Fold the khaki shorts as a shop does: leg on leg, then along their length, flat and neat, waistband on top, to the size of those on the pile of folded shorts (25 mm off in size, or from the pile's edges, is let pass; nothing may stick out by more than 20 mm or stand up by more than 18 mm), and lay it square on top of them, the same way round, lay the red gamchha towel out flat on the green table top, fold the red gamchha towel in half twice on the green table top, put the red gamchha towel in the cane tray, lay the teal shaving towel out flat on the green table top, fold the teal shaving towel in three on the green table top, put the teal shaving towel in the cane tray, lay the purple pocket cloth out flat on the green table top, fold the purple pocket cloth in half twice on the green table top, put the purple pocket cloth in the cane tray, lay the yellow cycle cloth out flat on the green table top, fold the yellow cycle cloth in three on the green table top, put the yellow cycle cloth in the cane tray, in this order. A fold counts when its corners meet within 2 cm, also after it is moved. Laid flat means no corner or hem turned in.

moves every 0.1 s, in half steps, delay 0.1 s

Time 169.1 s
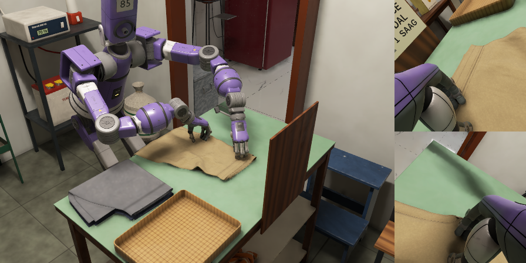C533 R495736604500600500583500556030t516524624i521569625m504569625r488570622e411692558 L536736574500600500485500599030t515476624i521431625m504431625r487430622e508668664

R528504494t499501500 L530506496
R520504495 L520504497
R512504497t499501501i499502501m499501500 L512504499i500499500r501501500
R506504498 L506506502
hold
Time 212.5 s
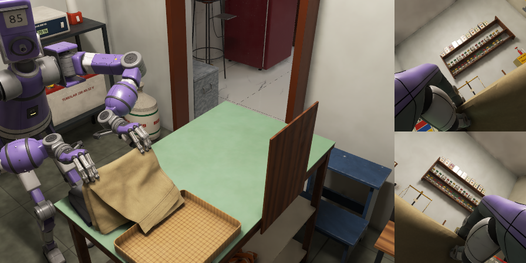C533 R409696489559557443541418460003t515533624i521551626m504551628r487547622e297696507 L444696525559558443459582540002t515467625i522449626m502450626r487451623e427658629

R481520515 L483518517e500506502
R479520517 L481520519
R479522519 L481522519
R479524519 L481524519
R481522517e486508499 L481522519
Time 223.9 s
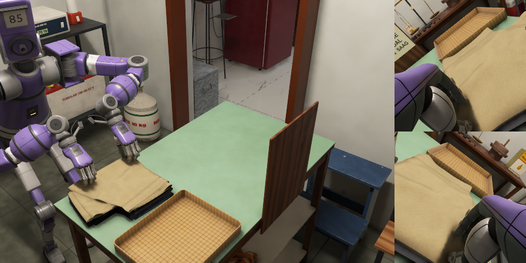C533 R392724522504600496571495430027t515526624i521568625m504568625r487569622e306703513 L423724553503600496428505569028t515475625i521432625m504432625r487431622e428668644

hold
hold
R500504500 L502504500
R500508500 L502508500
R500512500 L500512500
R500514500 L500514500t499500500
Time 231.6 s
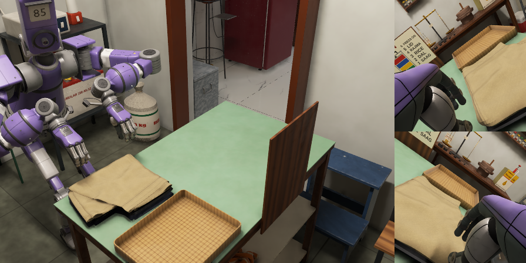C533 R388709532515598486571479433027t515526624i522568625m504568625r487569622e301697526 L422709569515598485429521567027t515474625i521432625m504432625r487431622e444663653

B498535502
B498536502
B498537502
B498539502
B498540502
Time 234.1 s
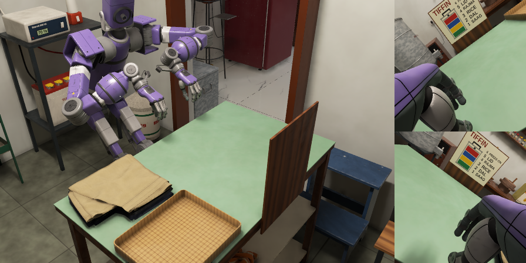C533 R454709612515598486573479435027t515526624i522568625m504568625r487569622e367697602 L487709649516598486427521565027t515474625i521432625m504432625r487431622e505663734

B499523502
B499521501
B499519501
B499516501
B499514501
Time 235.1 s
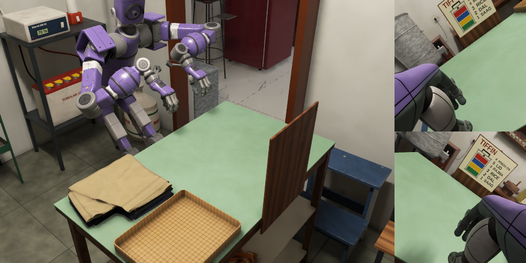C533 R464709624516598487574479436027t515526624i522568625m504568625r487569622e377697613 L497709662516598486426521564027t515474625i521432625m504432625r487431622e514663747

hold
hold
hold
hold
hold
R492506506504500504500t500495500i499505500m500505500r500504500 L497506510504500506500t500504500i500496500m500496500r500496500
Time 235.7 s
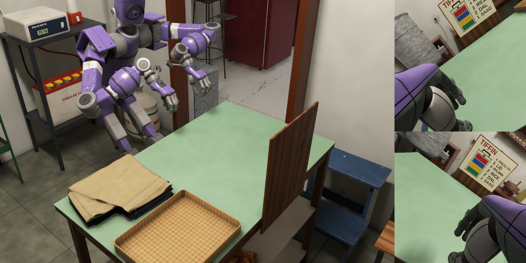C533 R464709624516598487574479436027t515526624i522568625m504568625r487569622e377697613 L497709662516598486426521564027t515474625i521432625m504432625r487431622e514663747

R485512513509500510500t500491500i499509500m500509500r500509500 L491512523509500510500t500509500i500491500m500491500r500491500
R477524521513500517500 L488524535515500517500
R474534528517500523500i500505500 L489534543519500521500
R476544528522500525500 L493542543520500525500
R479548523519500521500 L494548538519500523500
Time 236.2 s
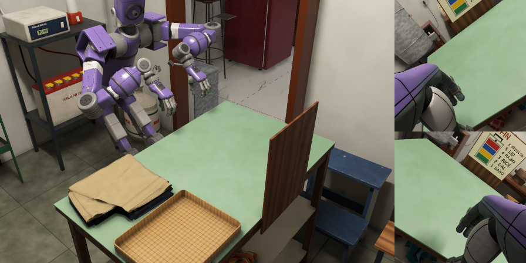C533 R458715630501600499575499434045t515517624i521577625m504577625r487577622e378698614 L494715671501600499425502566045t515483625i521423625m504423625r487423622e515665752

R485556523509496512500 L496556536511500511500e500520526
R489564523498494498500 L498566534500500498500e500526532
R495572524491492488500 L500574532491500488500
R498580526489490485500 L502580530487500487500
R504578526489490485500 L504576526485500485500
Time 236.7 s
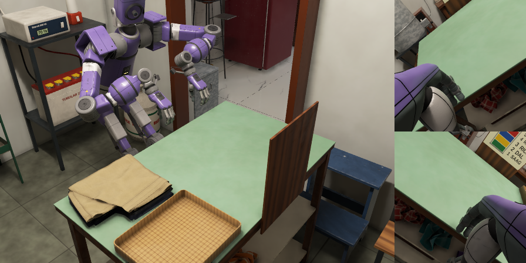C533 R456733636502600498579497438045t515517624i521577625m504577625r487577622e370706619 L494733679502600499425502566045t515483625i521423625m504423625r487422622e514673760

R507570524487490483500e463526522 L507570524485500483500
R509560519487490479500 L509562519485500481500
R511556519484488475500 L509556517483500479500
R511550521484488475500 L509550515481500477500e487540519
R511544521485488477500 L507544516481500477500
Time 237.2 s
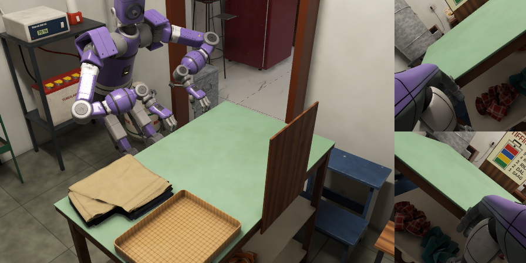C533 R459748641521597487582475448045t515517624i521577625m504577625r487577622e361713625 L496748684519597484427525564045t515483625i521423625m504423625r487422622e511685767

R511534517487490479500 L505534512485500481500
R509524513491494485500 L504522508489500487500
R504512508496496492500 L502512504494500492500
hold
hold
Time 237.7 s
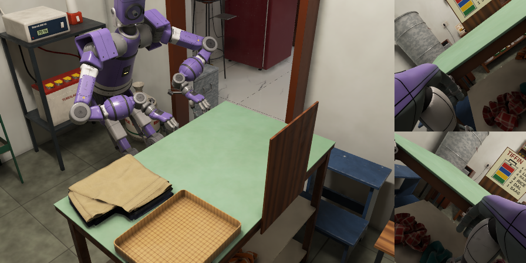C533 R461754644533593482581463455045t515517624i521577625m504577625r487577622e358716629 L497754686528593475430538561045t515483625i521423625m504423625r487422622e509691769

hold
hold
hold
L500498498
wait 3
R500502500 L500504500
R500510500e493520514 L500512500e489528519
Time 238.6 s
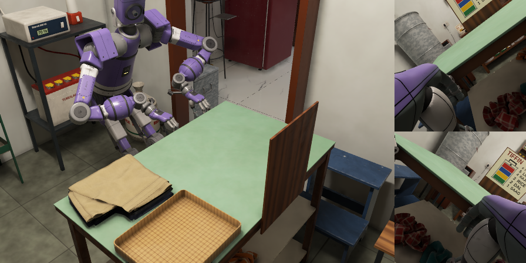C533 R461754644533593482581463455045t515517624i521577625m504577625r487577622e358716629 L497754685528593475430538561045t515483625i521423625m504423625r487422622e509691769

R500522502e488542527 L500522502500500502500e480556533
R498534502e486558531 L500532504e476570535
R500542500e488564531 L500540502e478576529
R500550500e488566533 L500550500e475580526
R500558500e486568537 L500560500e471584524
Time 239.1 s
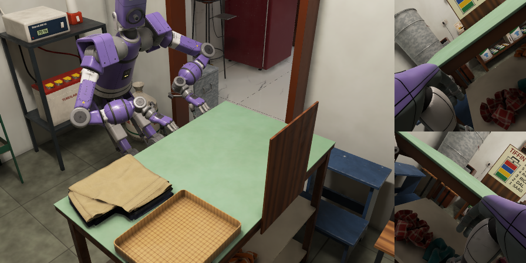C533 R461762644532593482581463455045t515517624i521577625m504577625r487577622e354730636 L497761685527593476430537561045t515483625i521423625m504423625r487422622e503708776

R500552500e490562531 L500554500e477574517
R500544500e493556522 L500544500e485562513
R500542500e495554520 L500542500500500500500e487560511
R500546500e495554520 L500544500e485562511
R502546500e497554520 L500544500e485562509
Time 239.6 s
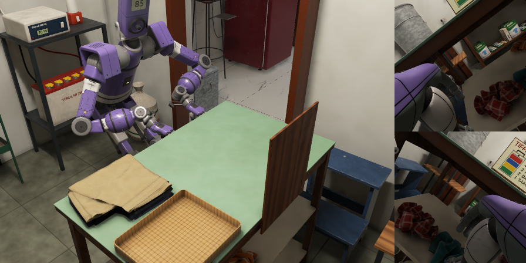C533 R461775644532593482581463455045t515517624i521577625m504577625r487577622e352745643 L497775685527593476430537561045t515483625i521423625m504423625r487422622e499725780

R500542498e497552516 L500544500e488558509
R500544500502500500500e497554518 L500546500e488560507
R500544500e497554518 L500544498e486562507
R500548500e497556520 L500548500e485564509
R500544500e499554518 L500544500e487562509
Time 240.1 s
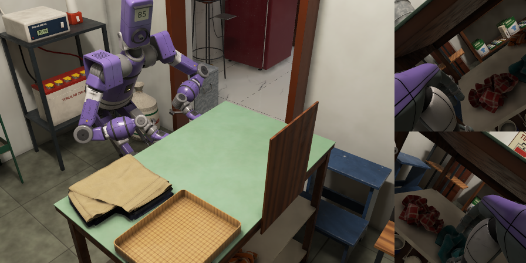C533 R461787644532593483581463455045t515517624i521577625m504577625r487577622e351759648 L497786685527593476430537561045t515483625i521423625m504423625r487422622e495741782

R500544500e499556520 L500544500e486562507
R500542500e501556518 L500542500e486562507
R502542500e501556518 L500544500e486562507
R502546500e499556522 L500546500e482566507
R500544500e499556524 L500544500e478566507
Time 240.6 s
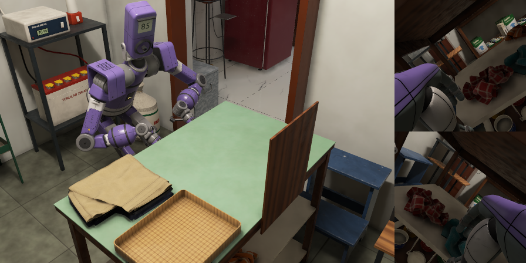C533 R461798644533593483581463455045t515517624i521577625m504577625r487577622e351773653 L497798685527593476430537561045t515483625i521423625m504423625r487422622e491757784

R500544500e500556526 L500542500e476566507
R500540500e500556528 L502540500e474566508
R500532498e502556528 L500534500e472568508
R500520500498500500500e504546526 L500522500e472558508
R500512500e504530528 Le466542506
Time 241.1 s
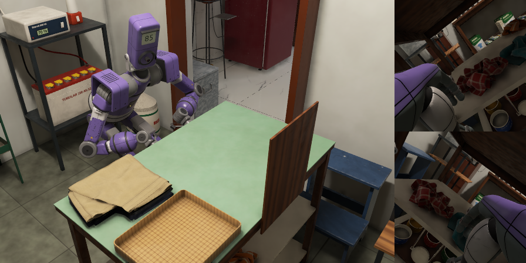C533 R461808644533593482581463455045t515517624i521577625m504577625r487577622e352788659 L497808685527593476430537561045t515483625i521423625m504423625r487422622e485774787

Re501510522 L500502500500500498500
hold
R500502500
hold
hold
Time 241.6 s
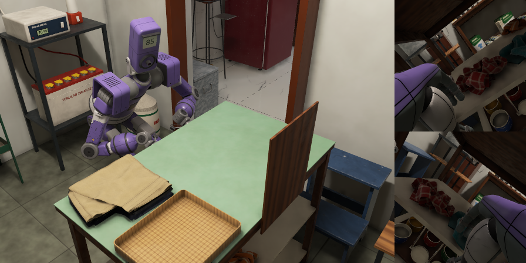C533 R461809644532593482581463455045t515517624i521577625m504577625r487577622e352789662 L497808685528593475430537561045t515483625i521423625m504423625r487422622e482776787

L510504491502498502500t500496500i500505500m500505500r500505500
L519510481504498506500t501490499i500504500m500502500
L530516470507496510500t500496500i500502500m500502500r500502500
L534518464509496512500t500494499i500502500m500502500r500501500
L538522460509496512500t500502500i500501500m500502500
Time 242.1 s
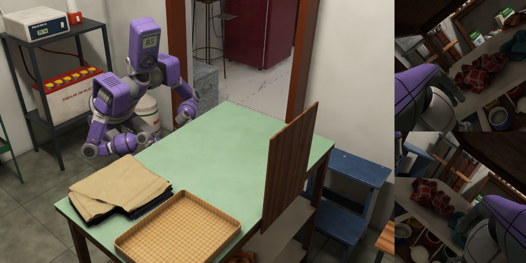C533 R461809644532593482581463455045t515517624i521577625m504577625r487577622e352789662 L503811680523595480427531561036t515477624i521427625m504426625r487426622e484779780

L540524458509496512500
L538526460509494512500
L538528462511494513500
L536530464511496513500
L538532464511498515500
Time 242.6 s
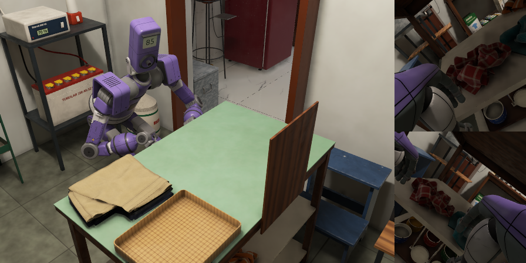C533 R461809644532593482581463455045t515517624i521577625m504577625r487577622e352789662 L512818670513599490422517560036t515478624i521428625m504428625r487427622e488783766

L536534466511498515500
L534534468511496513500
L527530474509496512500
L519524481504498508500e512496471
L511514489502500504500
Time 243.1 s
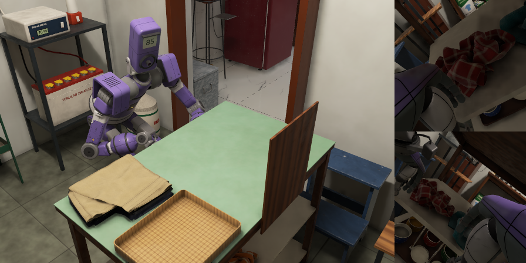C533 R461809644532593482581463455045t515517624i521577625m504577625r487577622e352789662 L519826663502600499419502559036t515478624i521428625m504428625r487427622e491783754

L504504496
hold
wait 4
L500502502
hold
hold
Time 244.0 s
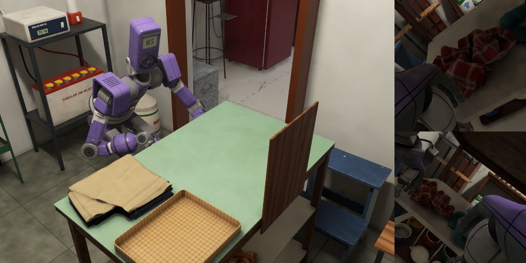C533 R461809644532593482581463455045t515517624i521577625m504577625r487577622e352789662 L520827663502600499419502559036t515478624i521428625m504428625r487427622e492782753

hold
L504502496
L508502492
L513504487
L519506485
L521506483
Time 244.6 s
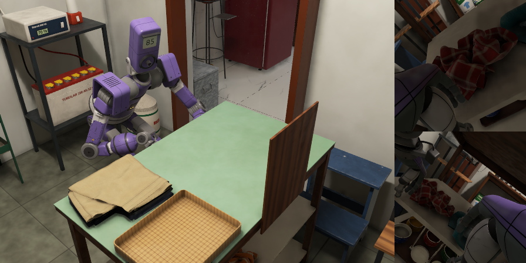C533 R461809644532593482581463455045t515517624i521577625m504577625r487577622e352789662 L522828661501600499419502559036t515478624i521428625m504428625r487427622e492782751

L521508483
L521508483
L519508481
L513510485
L505514490
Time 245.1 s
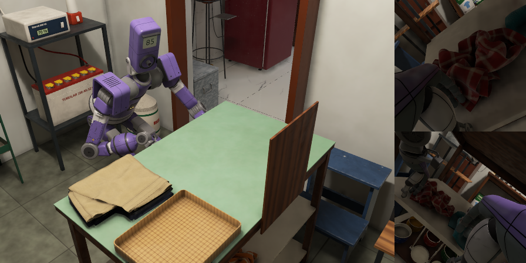C533 R461809644532593482581463455045t515517624i521577625m504577625r487577622e352789662 L527830656502600499419502559036t515478624i521428625m504428625r487427622e493782746

L502516494
L500516498
L500514500
hold
hold
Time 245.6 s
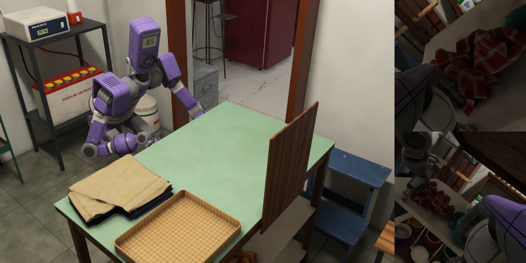C533 R461809644533593482581463455045t515517624i521577625m504577625r487577622e352789662 L527832655502600499419502559037t514480624i521429625m504428625r487427622e493782744

Lm500499500
Lt501497500i500502500m500502500r500503500
Lt501495500i500504500m500505500r500505500
Lr500505500
Li500504500m500505500r500505500
Lt501494500i500504500m500505500r500505500
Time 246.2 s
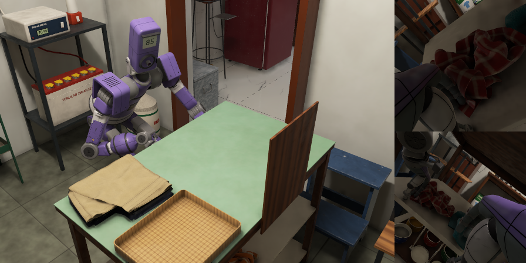C533 R461809644533593482581463455045t515517624i521577625m504577625r487577622e352789662 L527831654501600499419502559032t514480625i521432625m504433625r487432622e493782744

Lt501494500i500504500m500505500r500505500
Lt501493500i500504500m500505500r500505500
Lt501492500i500504500m500505500r500505500
Li500504500m500505500r500505500
Lt501490499i500505500m500505500r500506500
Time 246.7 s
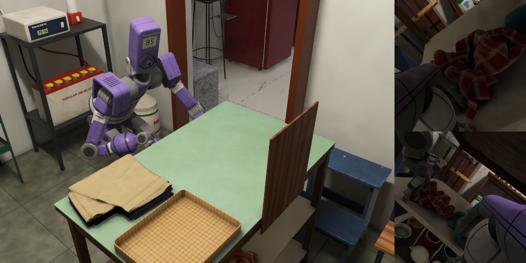C533 R461809644533593482581463455045t515517624i521577625m504577625r487577622e352789662 L527831654501600499419502559025t514479625i521438625m504441625r487440622e493782744

Lt501489499i500505500m500505500r500506500
Lt501489499i500505500m500505500r500506500
Lt501489499i500505500m500505500r500506500
Lt501489499i500505500m500505500r500506500
Lt501490499i500506500m500505500r500506500
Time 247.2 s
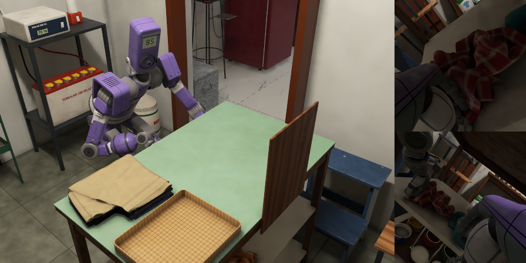C533 R461809644533593482581463455045t515517624i521577625m504577625r487577622e352789662 L527831654501600499419502559012t514473625i521445626m504448625r487449622e493782744

L500514504t501490499i500506500m500505500
Lt501490499i500506499m500504500
Lt501492500i500506499
Lt501493500
Lt501492499
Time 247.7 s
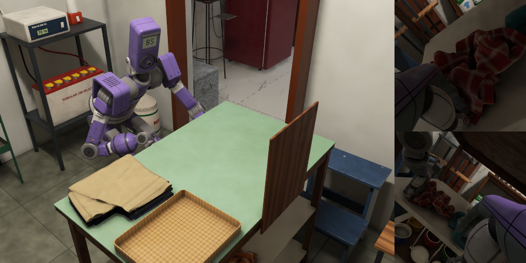C533 R461808644533593482581463455045t515517624i521577625m504577625r487577622e352789662 L527831654501600498419502559000t514464625i521453625m504453626r487453622e493782744

Lt501490499
Lt501490499
Lt501489499
Lt502482494i499507497m500504498
Lt504467486i498514493m501508495
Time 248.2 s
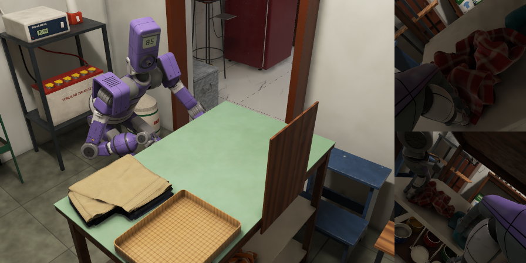C533 R461809644533593482581463455045t515517624i521577625m504577625r487577622e352789662 L527831654501600499419502559000t514461626i521453625m504453626r487453622e493782744

Lt506458478i497520489m501511493
Lt506460480
hold
hold
hold
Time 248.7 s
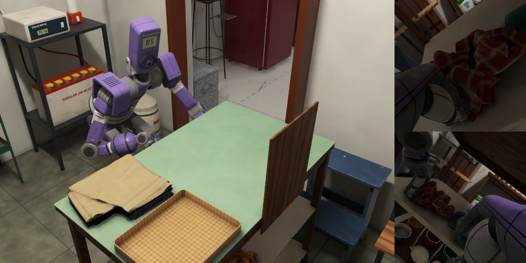C533 R461809644533593482581463455045t515517624i521577625m504577625r487577622e352789662 L527832654501600498419502559000t513456625i521453625m505453626r487453622e492782744

hold
L502512504
hold
L504512502
hold
L506510502
hold
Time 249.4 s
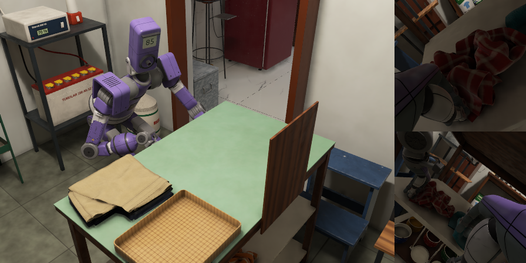C533 R461809644533593482581463455045t515517624i521577625m504577625r487577622e352789662 L528832654501600499419502559000t513456625i521453625m505453626r487453622e493782744

hold
L504510504
L504510502
L506508502
hold
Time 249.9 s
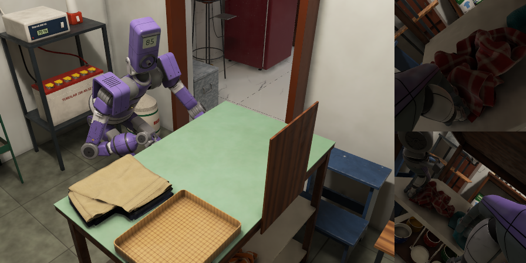C533 R461809644533593482581463455045t515517624i521577625m504577625r487577622e352789662 L529832654502600499419502559000t513456625i521453625m505453626r487453622e493782744

L504508502
hold
hold
L502508502
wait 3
L498502506500500498500
L496494508498500496500
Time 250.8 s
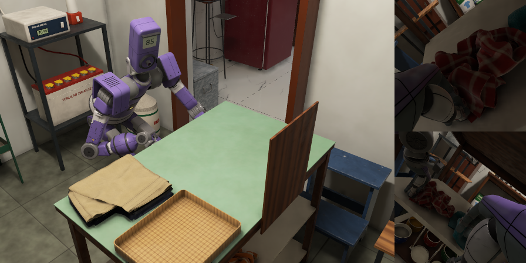C533 R461809644533593482581463455045t515517624i521577625m504577625r487577622e352789662 L529832654502600499419502559000t513455625i521453625m505453626r487453622e493782744

L493482510496500492500
L491472511493500490500
L487470511491500490500
L485472513493500490500
L485474513493500490500t502502500i500497501m499497500r500496500e502498528
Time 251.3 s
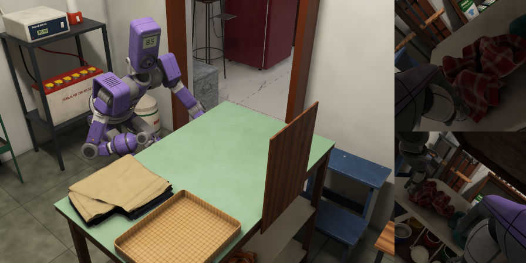C533 R461809644533593482581463455045t515517624i521577625m504577625r487577622e352789662 L527826656509599493420511559000t513455625i521452625m505452626r487453622e492783750

L485474513494502492500e502496528
L485474513494502492500
L483474515494502492500t502495498i499502499m500501499
L483476515496502492500t502491497i499505498
L485476515496504492500t502493498i499503499
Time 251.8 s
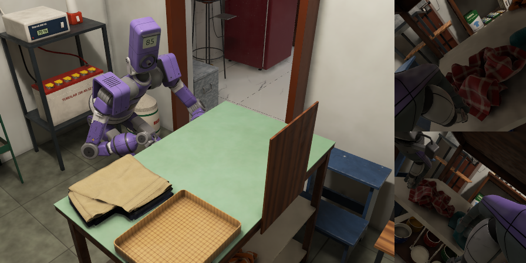C533 R461809644533593482581463455045t515517624i521577625m504577625r487577622e352789662 L523819660516598487422520559000t514457625i521449626m504450625r487449622e491782757

L485480513496502492500t502497499i500502499m500501499
L491486511496502494500i500501499
L494494504t501498499
Lt501497499
Lt501496499i500502500
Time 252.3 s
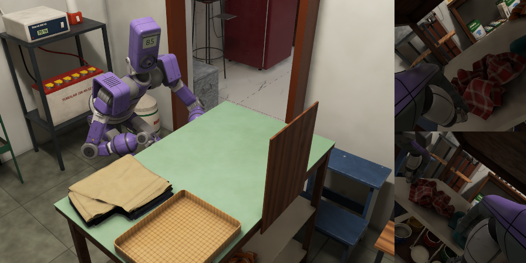C533 R461809644532593482581463455045t515517624i521577625m504577625r487577622e352789662 L521815662520597484424526560000t513457624i522449625m504450625r487449622e490782761

hold
L498500500
L496502504498498498500t501506500i500493501m500492501r500491501
L490504509498498494500t501524501i502476502m499479502r500479502
L487506515495498490500t501533500i502468500m499469501r499469500
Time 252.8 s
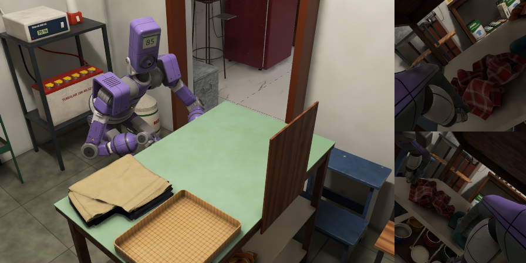C533 R461809644532593482581463455045t515517624i521577625m504577625r487577622e352789662 L520815663521596483424527559000t514459624i522446626m503446625r487445622e489783762

L483508517493496488500t500532500i499472499m501471500r501477499
L483510517493496488500t500519499i498483498
L485510515493496488500m501491499r501491499
L487512515493496486500m500497499
L487514513493496486500t501500500
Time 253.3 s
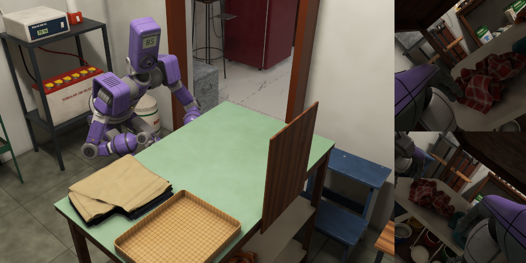C533 R461809644532593482581463455045t515517624i521577625m504577625r487577622e352789662 L517817667531593479425538555066t514494624i521413626m504413626r488415622e483785767

L489516511493496486500
L492516508493496488500e483506509
L494516504493496488500
L496518504493496486500
L496520502493496486500
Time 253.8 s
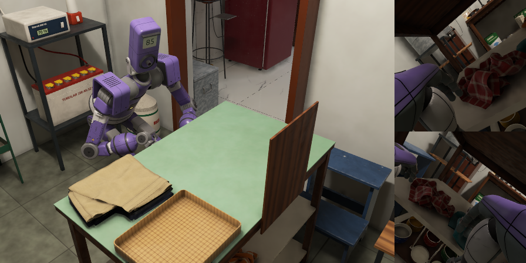C533 R461809644532593482581463455045t515517624i521577625m504577625r487577622e352789662 L515821669543587475428550549066t515494625i521412626m504413625r488413622e477787769

L498518502493498486500
L500520500493498486500
L502522498493498486500
L504526496493498488500
L506526494493498488500
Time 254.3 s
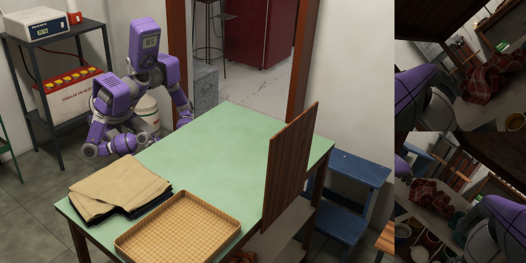C533 R461809644532593482581463455045t515517624i521577625m504577625r487577622e352789662 L515826668553579470434561544066t515494625i521412626m504413625r488412622e472790768

L506528494493500486500
L508528492493500486500
L508522494495500490500
L508516494498498492500
L504510496
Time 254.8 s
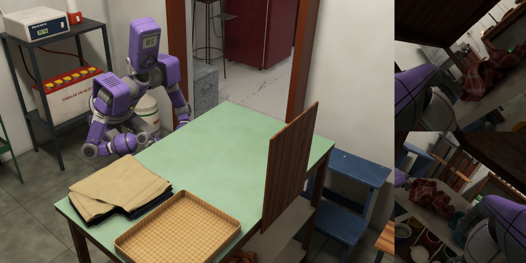C533 R461809644532593482581463455045t515517624i521577625m504577625r487577622e352789662 L517832666561572467441570540066t515494625i521412626m504413625r488412622e470791764

hold
hold
hold
L504504500
L508508496
L511512489
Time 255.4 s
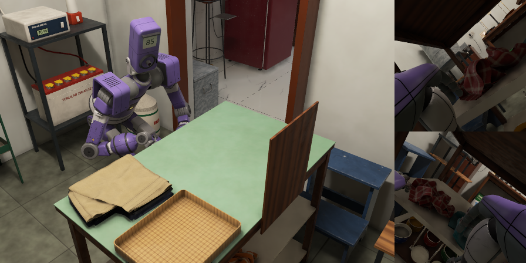C533 R461809644532593482581463455045t515517624i521577625m504577625r487577622e352789662 L518833666562571467441570540066t515494625i521412626m504413625r488412622e470792763

L515514487
L517512485
L519510483
L521506481
L521506481
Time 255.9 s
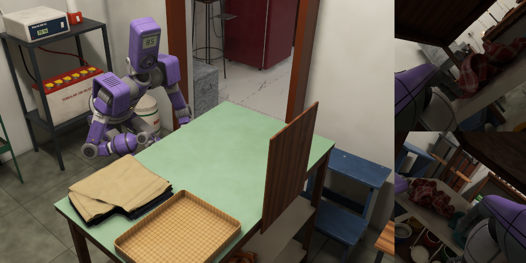C533 R461809644532593482581463455045t515517624i521577625m504577625r487577622e352789662 L522836662562571467441570540066t515494625i521412626m504413625r488412622e471792758

L519508483498500500500
L517510485
L510512491
L504512496
L498510500
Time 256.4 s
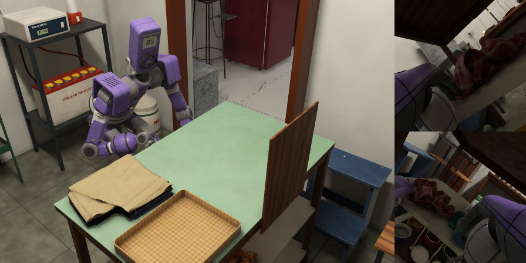C533 R461809644532593482581463455045t515517624i521577625m504577625r487577622e352789662 L526839658562570466441571539066t515494625i521412626m504413625r488412622e472792753

hold
Li500502500
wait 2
L500504502i500503500
L498506504i500504500
L492506508
